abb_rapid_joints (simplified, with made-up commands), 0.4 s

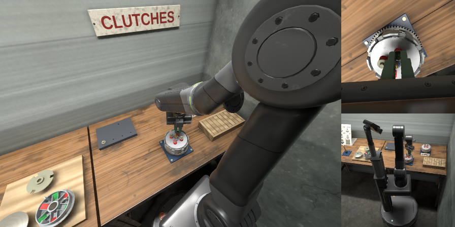R joints -84 17 108 0 54 31, 163 341 966, 1 1 -100, 80 -60 0, 9. Torso joints 432. Base. Head 50 45. Camera -117 65 1476, 45 54 -71, 77 -64 0
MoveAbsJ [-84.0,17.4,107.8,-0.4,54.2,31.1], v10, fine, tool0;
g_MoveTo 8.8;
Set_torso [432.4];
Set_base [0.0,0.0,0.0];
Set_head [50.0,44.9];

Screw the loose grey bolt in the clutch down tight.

MoveAbsJ [-84.2,17.5,107.7,0.1,54.7,84.6], v10, fine, tool0;
g_MoveTo 0.0;
Set_base [-0.2,0.0,0.0];
